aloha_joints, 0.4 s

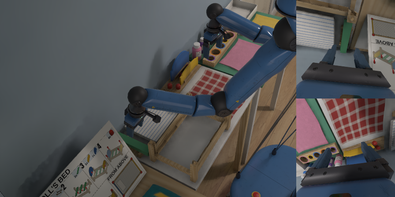R joints -24 25 89 0 -114 24, 532 -18 187, 0 0 -100, 0 100 0, 94. L joints 43 27 82 7 -100 -33, 495 572 169, 20 3 -98, -16 99 0, 56. Torso joints 741. Base. Camera -254 1136 1312, 52 -46 -72, -72 -68 -9
[0.759, 0.469, 1.439, 0.120, -1.738, -0.568, 0.60, -0.412, 0.440, 1.557, -0.001, -1.997, 0.412, 1.00, 0.741, 0.000, 0.000, 0.000]

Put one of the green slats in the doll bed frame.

[0.736, 0.476, 1.328, 0.094, -1.653, -0.544, 0.60, -0.412, 0.440, 1.557, 0.000, -1.997, 0.412, 1.00, 0.741, 0.000, 0.000, 0.000]
